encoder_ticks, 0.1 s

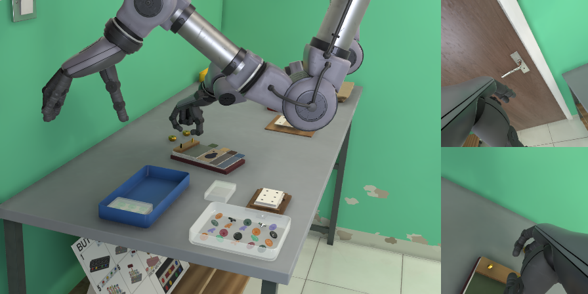R joints -16 3 89 -29 -48 56, 363 -349 65, 0 0 -100, 76 -65 0, 16, tips 16 25 107, 23 68 108, 5 43 72, -11 40 64, -27 38 58. L joints 11 5 116 4 -89 2, 506 290 317, 0 0 -100, -100 0 0, 96, tips 15 12 123, 26 -105 124, 5 -106 125, -16 -106 122, -40 -102 103. Torso joints 742. Base. Camera 297 1235 626, -2 -94 -35, -100 0 6
1871,2077,3062,1721,1502,2687,16,16,25,107,23,68,108,5,43,72,-11,40,64,-27,38,58,2168,2101,3365,2095,1033,2072,96,15,12,123,26,-105,124,5,-106,125,-16,-106,122,-40,-102,103,742,0,0,2048

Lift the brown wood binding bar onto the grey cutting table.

1876,2077,3037,1713,1519,2699,20,16,22,108,23,71,109,5,43,75,-11,40,66,-27,37,60,2168,2101,3365,2095,1033,2072,96,15,12,123,26,-105,124,5,-106,125,-16,-106,122,-40,-102,103,742,0,0,2048
